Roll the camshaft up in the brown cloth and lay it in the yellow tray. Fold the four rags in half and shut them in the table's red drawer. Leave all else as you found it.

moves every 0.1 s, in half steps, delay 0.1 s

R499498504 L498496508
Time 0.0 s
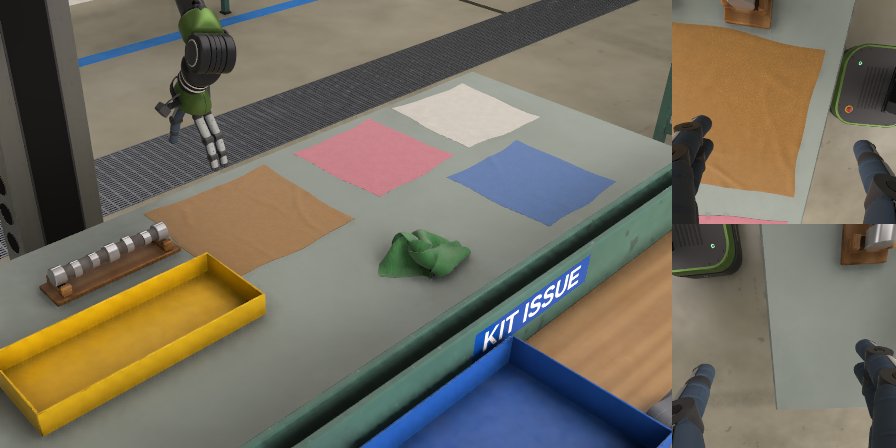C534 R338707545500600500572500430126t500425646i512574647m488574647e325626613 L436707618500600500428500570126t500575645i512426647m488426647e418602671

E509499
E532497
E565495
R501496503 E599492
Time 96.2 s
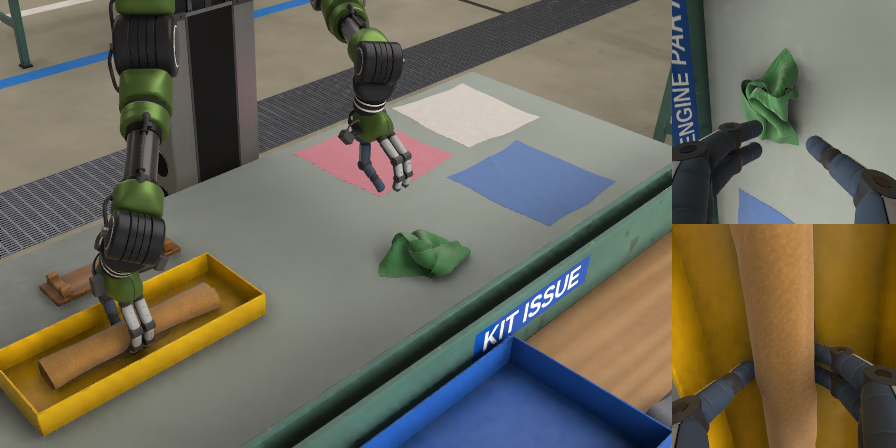C534 R421735510501600499569499428056t500462645i512535647m488535647e428635572 L533708591533588466439548563040t500529646i512472647m488472647e505642683

Rt500498500i500504500m500503500
Rt500502500i500498500
hold
Rm500499500
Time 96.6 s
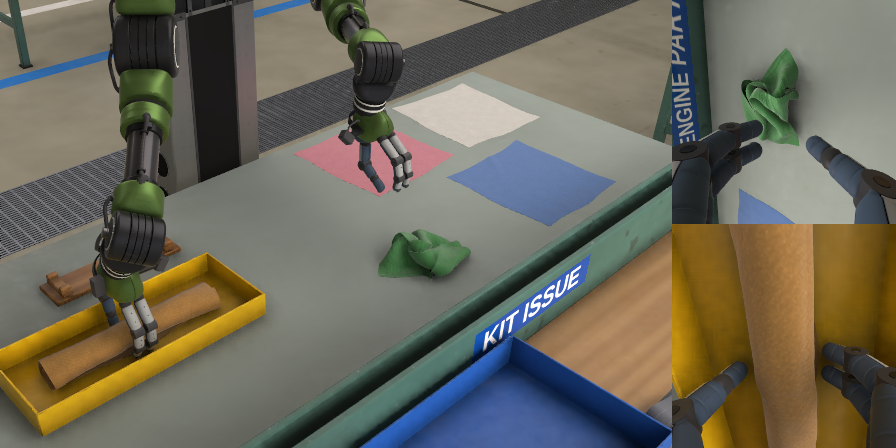C534 R422735510501600500569499428068t500457645i512543646m488542646e428635572 L533708591533588466439548563040t500529646i512472647m488472647e505642683

hold
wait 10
R499484504496500499500
R499470504493500496500
R497458507490500492500
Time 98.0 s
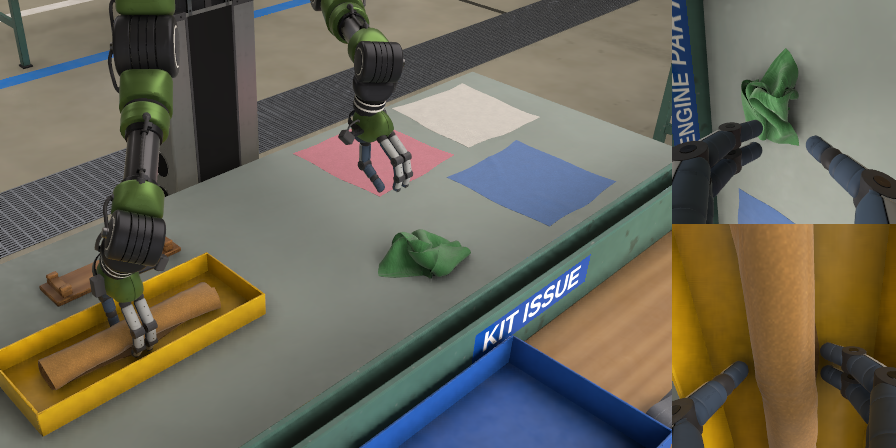C534 R422735510501600499569499428067t500458645i512542646m488542646e428635573 L533708591533588466439548563040t500529646i512472647m488472647e505642683

R497456507489500490500
R497456507489500490500
R499456504491500490500
R501458504489502490500
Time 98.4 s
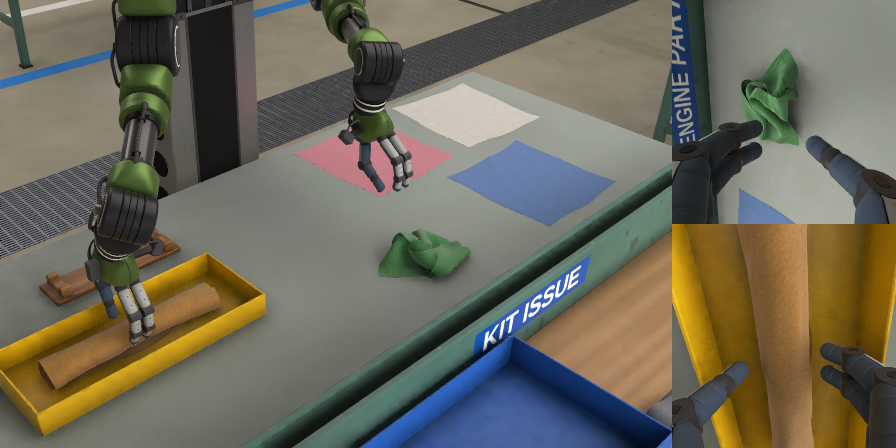C534 R421728511505600494569492428067t500458645i512541646m488542646e427638582 L533708591533588466439548563040t500529646i512472647m488472647e505642683

R503458505489500488500
R509460512487500489500
R514460515487500487500
R519462518487500487500
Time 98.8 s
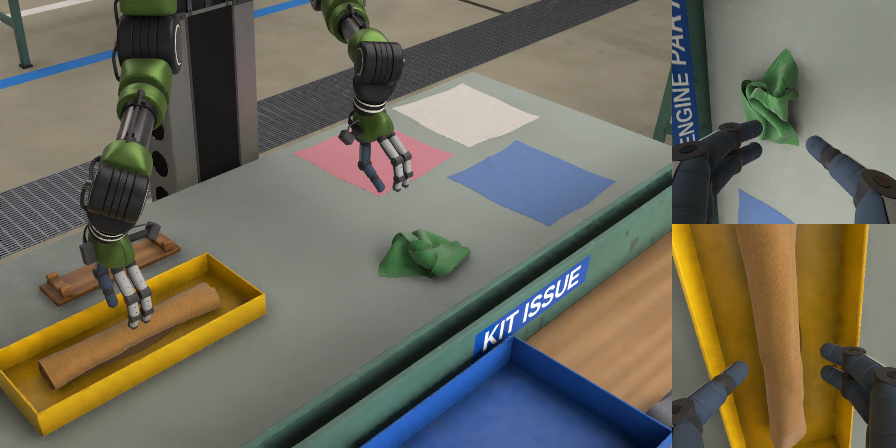C534 R422722511512599488568483429067t500458645i512541646m488542646e426640589 L533708591533588466439548563040t500529646i512472647m488472647e505642683

R521464518487500489500
R515472513490500492500
R508484508
hold
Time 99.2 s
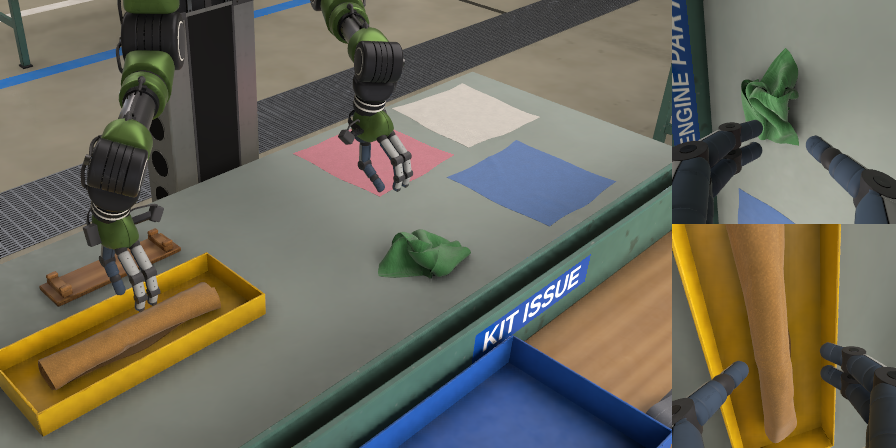C534 R425716513517597481567474430067t500458645i512541646m488542646e426641597 L533708591533588466439548563040t500529646i512472647m488472647e505642683

hold
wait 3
R500500502
hold
R500500502
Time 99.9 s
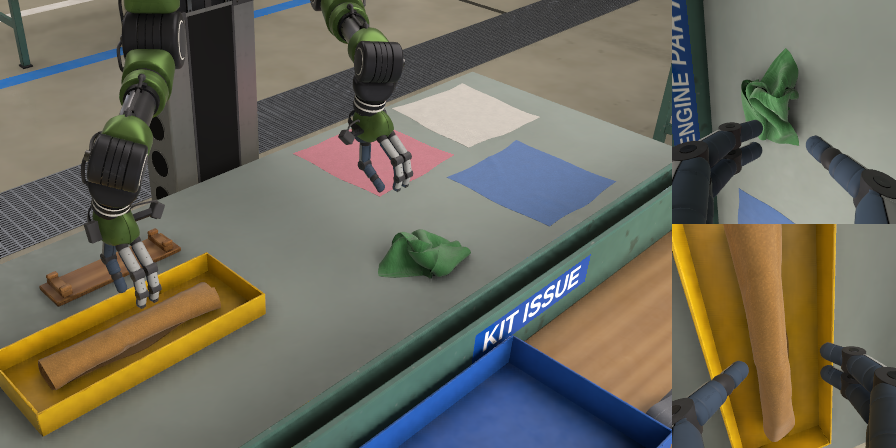C534 R425715514519596480566472430067t500458645i512541646m488542646e426642598 L533708591533588466439548563040t500529646i512472647m488472647e505642683

hold
hold
R538492524t500509500i500492500m500492500 L505498503499490504500t500503500i500497500m500497500
R578486543500500498500t500512500i500488500m500488500 L512498505498482509500
R610482558t500501500i500499500m500499500 L518496506496474511500m500497500
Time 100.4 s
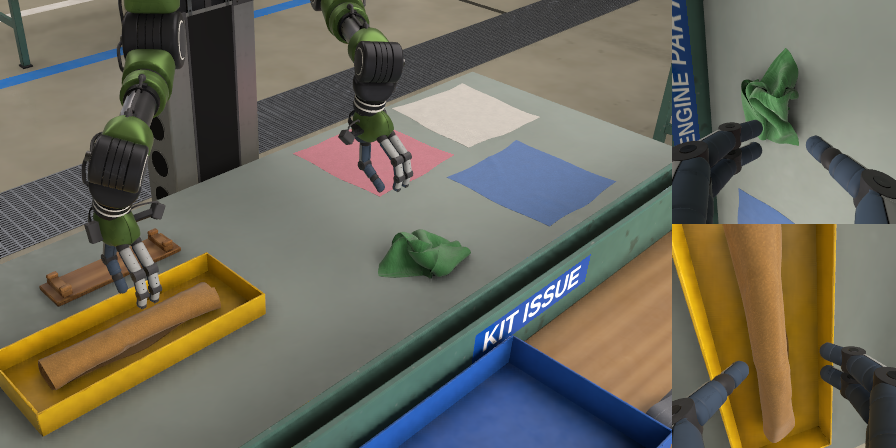C534 R427715514519596480566472430063t500460645i512540647m488540646e426642599 L533708591533588466438548563041t500530646i512471647m488472647e505642683

R619480562497500497500t500509498i500493499m500493499 L520496506497472513500
R619480562t500504500i500497500m500497500 L520496506497470513500
R617482561497500497500i500495500m500495500 L520498506497470513500
R612484558t500506500i500495500m500495500 L517498504497470513500
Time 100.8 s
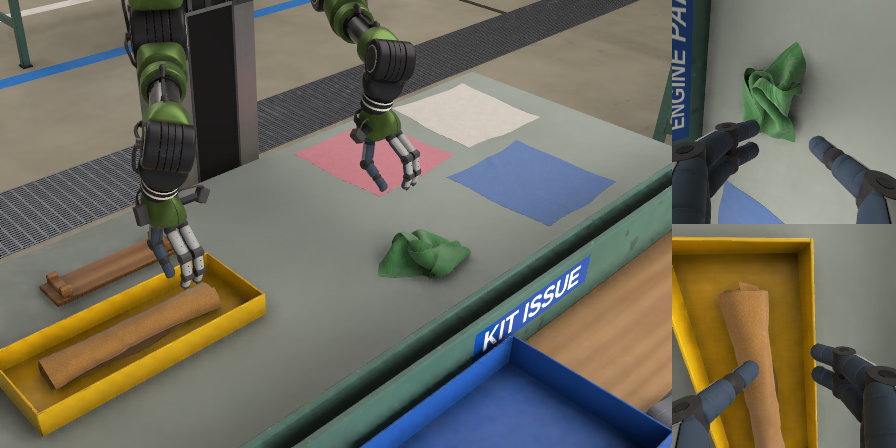C534 R445713524519596479566471431045t500470645i512532646m488532646e426642607 L536708592532590469426544551046t500532646i512469647m488469647e505642682

R610486556499500496500t500518495i500486497m500486497 L517498504497470513500
R607488553499500494500t500499500i500499500m500499500 L517496504499470513500
R605490551i500503501m500503501 L520496506499470513500
R602492550 L520496506497470513500
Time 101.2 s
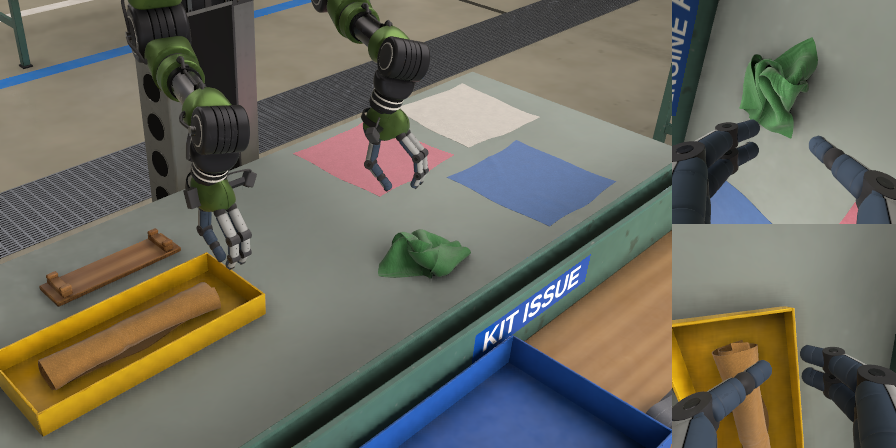C534 R462711532520595478566470431026t500480643i512523645m488523645e425642610 L538708592530591473417539539046t500532646i512469647m488469647e506642681

R599494546499500496500 L520498506497472513500
R597496545 L518498506497472513500
R594498544 L517498504497472513500
R590498541502498500500 L517496504497470513500
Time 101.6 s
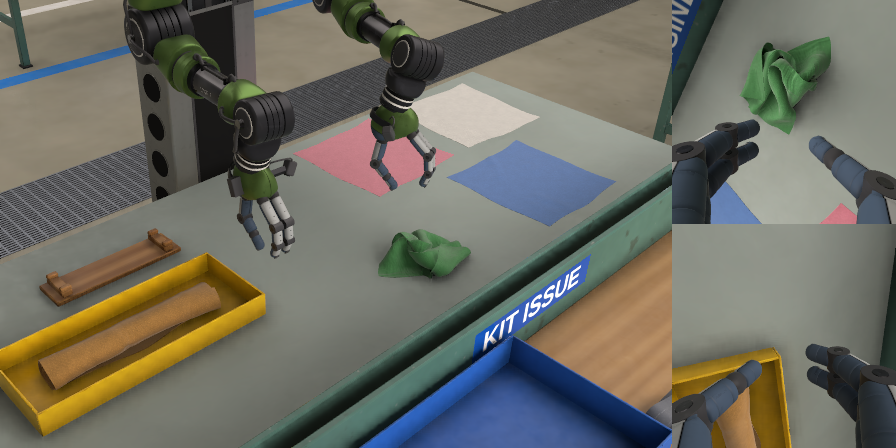C534 R481709540522595476565468431041t500470645i512528647m488529647e426642608 L542708593527594477408532522046t500532646i512469647m488469647e507642680

R587498539 L519496504497470513500
R585498538 L520496506497470513500
R585498538502500501500 L520496506497470513500
R582498534 L518496506499470513500
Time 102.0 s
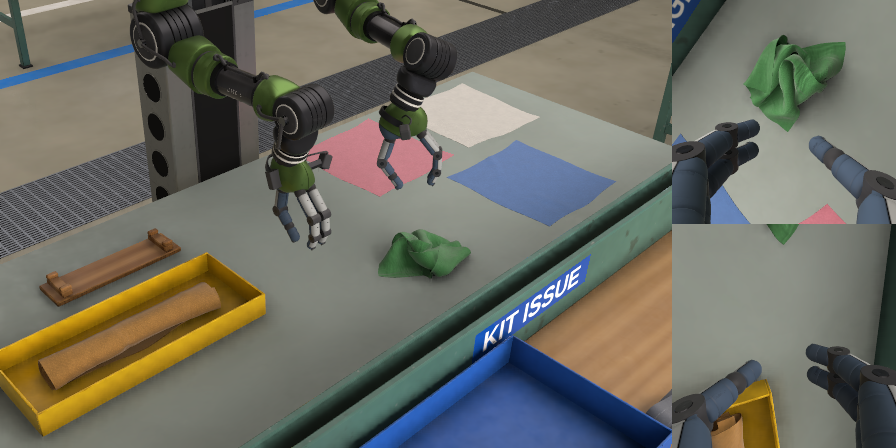C534 R495709546522595477565469431041t500470645i512529647m488529647e431642605 L545707594523595480403525505046t500532646i512469647m488469647e508642680

R580498533502500501500 L517498504499470513500
R575498532 L517498504497472513500
R568498529 L517498504496472511500
R548498520502500500500
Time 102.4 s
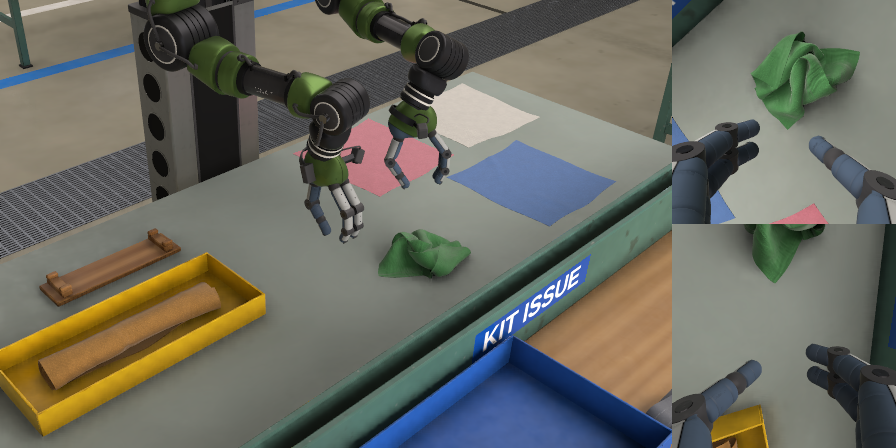C534 R509709552520595478566470431041t500470645i512529647m488529647e438641600 L548707594519597483402518488046t500532646i512469647m488469647e509642679

R526498512 L505498505499490504500
hold
L499498502500498500500
hold
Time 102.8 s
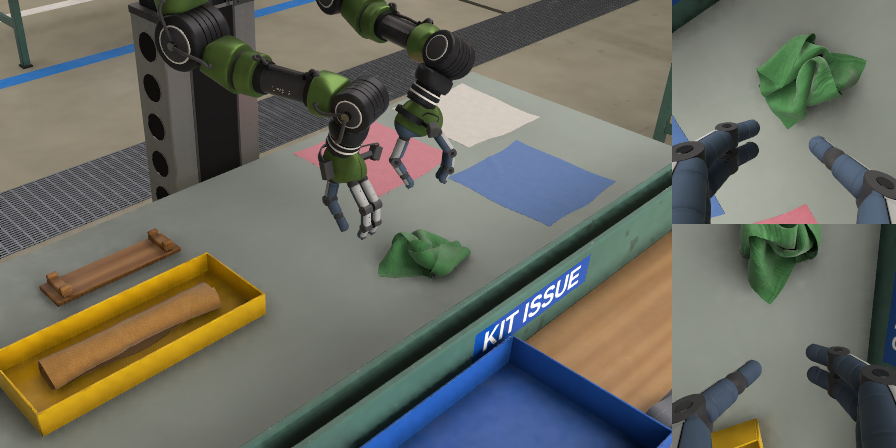C534 R515709554520596479566471430041t500470645i512529647m488529647e442640599 L550707595517597483403514480046t500532646i512469647m488469647e509642679

hold
hold
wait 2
R498500499
hold
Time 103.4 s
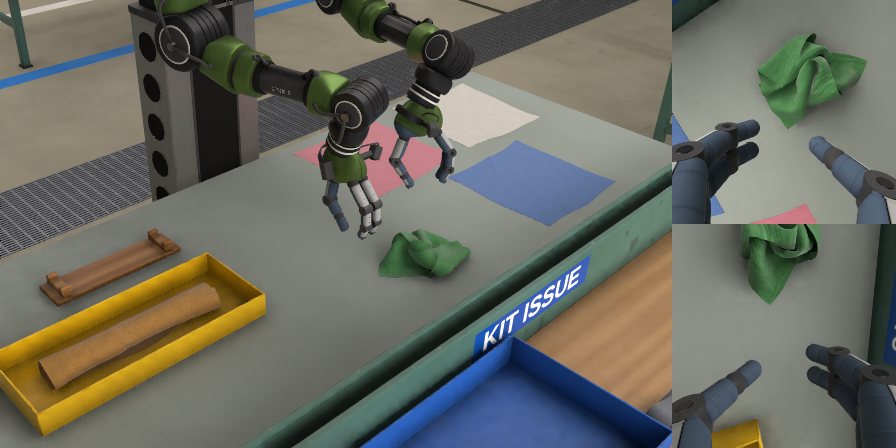C534 R515709554520596479566471430041t500470645i512529647m488529647e442640599 L550707595518597483403514480046t500532646i512469647m488469647e509642679

hold
R498498500
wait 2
R499504502 L499504502
R499516502e502518500 L499516502e501518498
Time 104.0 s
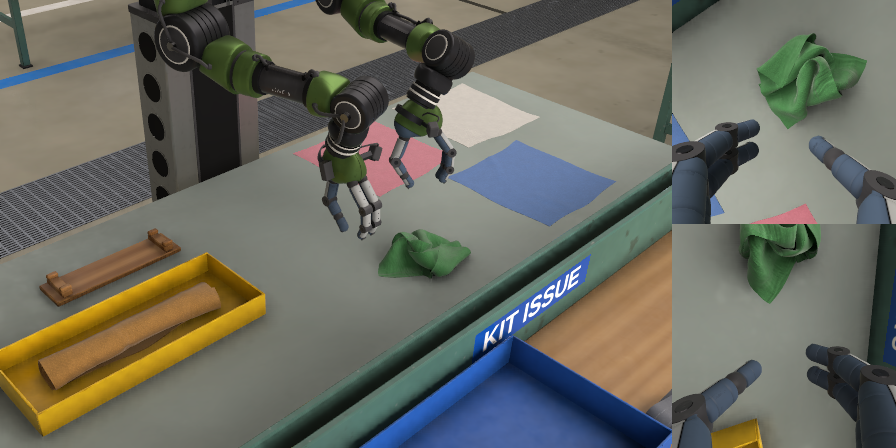C534 R515709554520596479566471430041t500470645i512529647m488529647e442640599 L550707595518597483403514480046t500532646i512469647m488469647e509642679

R499536502e502536500 L499536502e501536498
R498552500e502550500 L498552500e501552498
R498560500e503554497 L500560500e501554498
R498558500e503554497 L500558500e501554498
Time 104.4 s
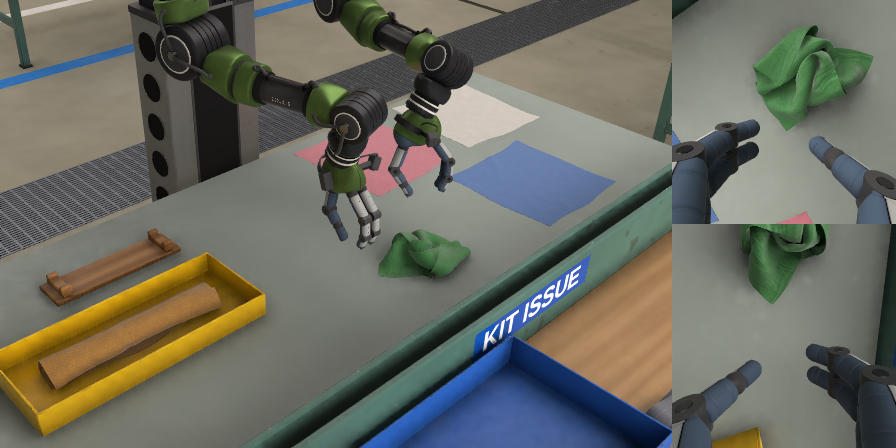C534 R515716554520596479566471430041t500470645i512529647m488529647e442645599 L550713595518597483403514480046t500532646i512469647m488469647e509646679

R498546500e502554500 L500546500e501554498
R498528500e502538500 L499528502e500538500
hold
hold
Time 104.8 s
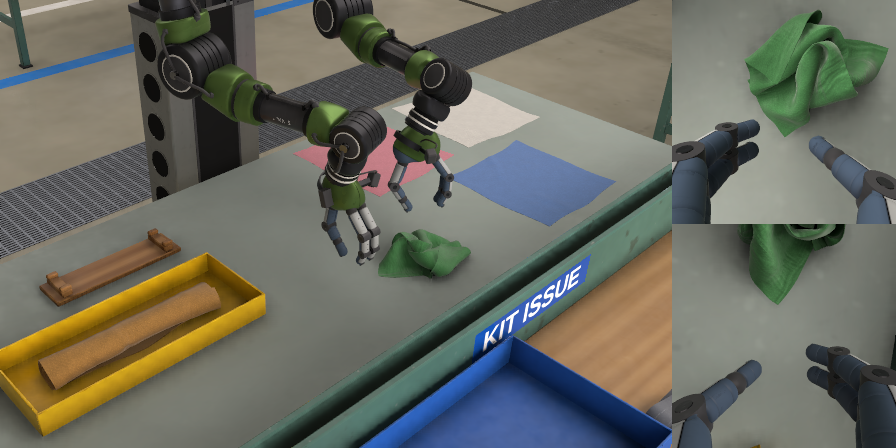C534 R515723554520596479566471430041t500470645i512529647m488529647e442653599 L550720595518597483403514480046t500532646i512469647m488469647e509655679

R499500502
hold
hold
L503510497503500503500
L505522495506500507500
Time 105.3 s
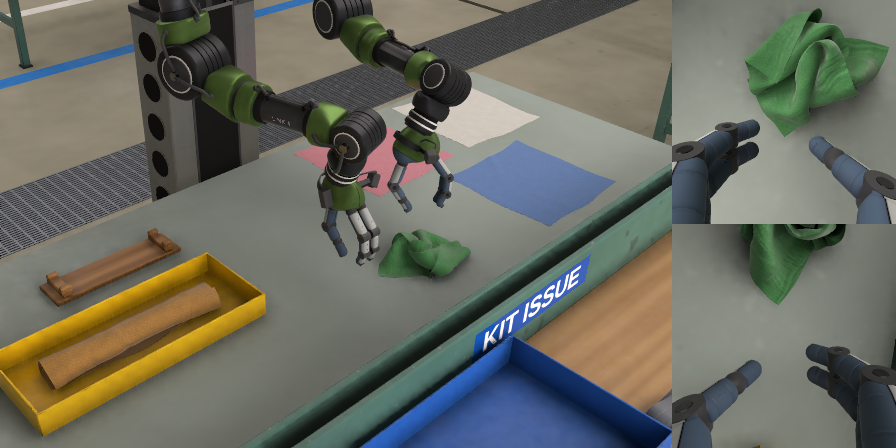C534 R515723554520596479566471430041t500470645i512529647m488529647e442654599 L550721595518597483403514480046t500532646i512469647m488469647e509655679

L508530492511500510500
L508532492511500512500
L509530494511500512500
L507528494511500512500
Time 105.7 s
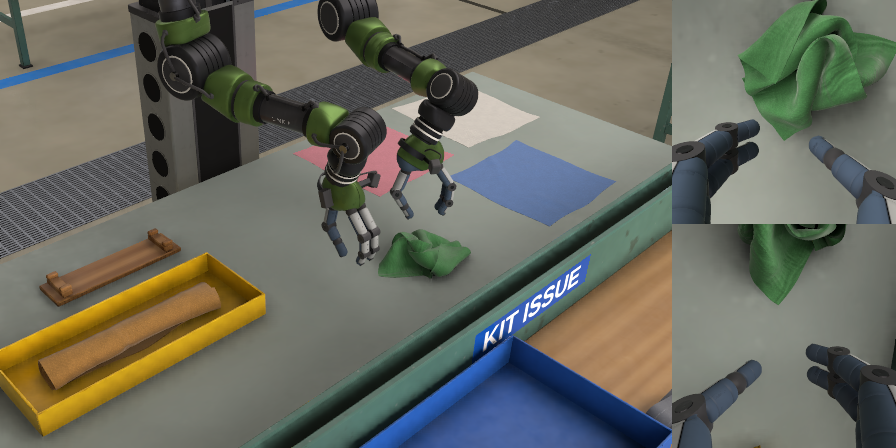C534 R515723554520596479566471430041t500470645i512529647m488529647e442654599 L551725594513598488403510480046t500532646i512469647m488469647e513655674

L505526497509500510500
L503524497508500508500
L503522497506500507500
L503522497506500507500
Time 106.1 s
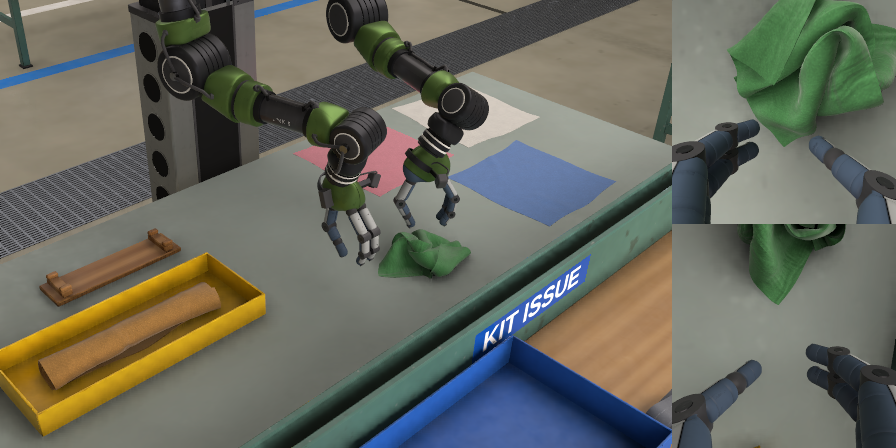C534 R515723554520596479566471430041t500470645i512529647m488529647e442654599 L552729593507599493402506480046t500532646i512469647m488469647e517653669

L503522497506500507500
L501522498506500507500
L501520498506500507500
L500518500506500507500
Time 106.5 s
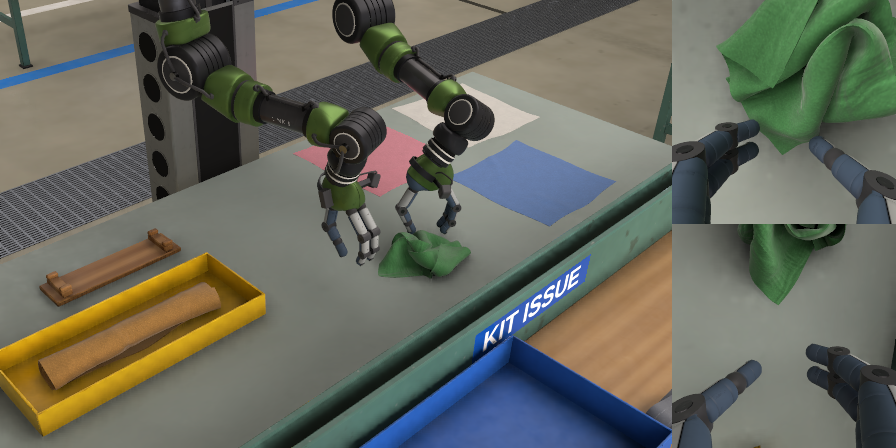C534 R515723554520596479566471430041t500470645i512529647m488529647e442654599 L553733592503600497402502481046t500532646i512469647m488469647e520652664

hold
hold
hold
hold
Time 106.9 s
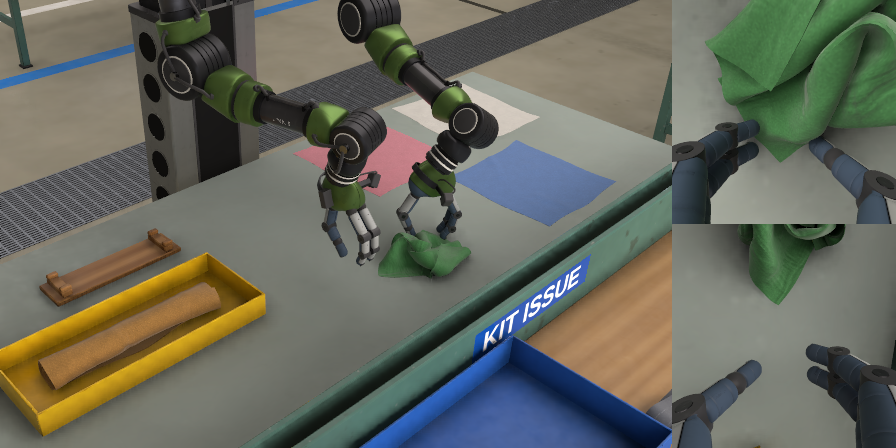C534 R515723554520596479566471430041t500470645i512529647m488529647e442654599 L553736592500600499402500481046t500532646i512469647m488469647e522650662

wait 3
L498502500
hold
L498504500
L499504502
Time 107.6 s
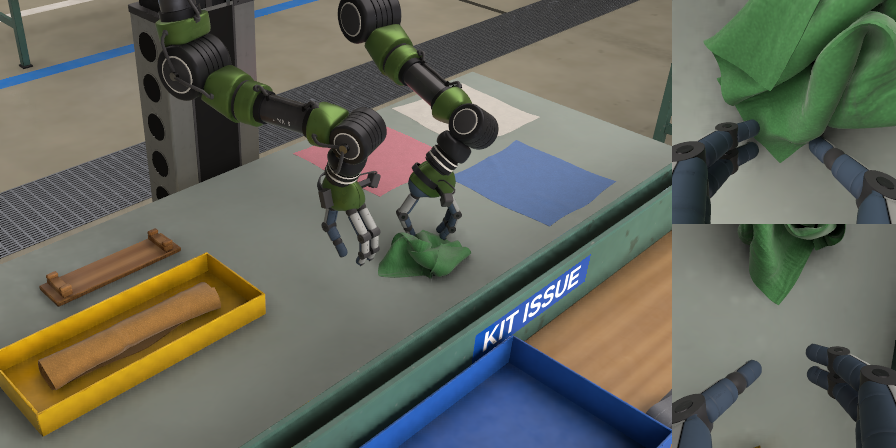C534 R515723554520596479566471430041t500470645i512529647m488529647e442654599 L553736592500600499402500481046t500532646i512469647m488469647e522650661

L499504502
L500504502
hold
L499504502
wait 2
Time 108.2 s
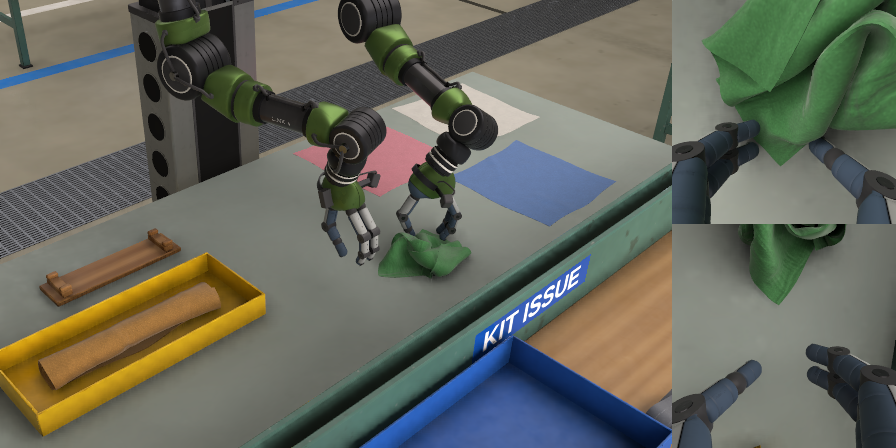C534 R515723554520596479566471430041t500470645i512529647m488529647e442654599 L553737592500600499402500481046t500532646i512470646m488469647e523650661

Lt500494499i500504500m500505500
Lt500494500
Li500504500
Lt500495500i500504500m500505500
Lt500495500i500504500m500505500
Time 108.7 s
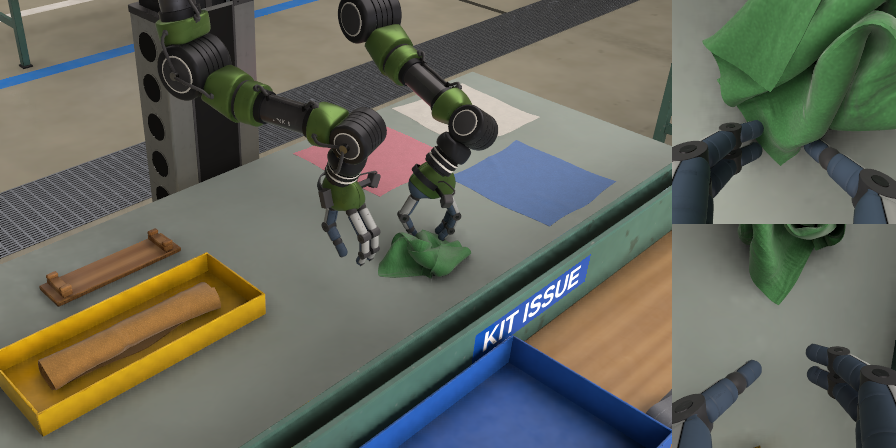C534 R515723554520596479566471430041t500470645i512529647m488529647e442654599 L553737592500600499402500481038t500527646i512473646m488473646e523650661

L499502502t500495500i500504501m500505500
Lt500495500i500504501m500505500
L499502502502500500500t500495500i500504500m500505500
L499504502t500495500i500505500m500505500
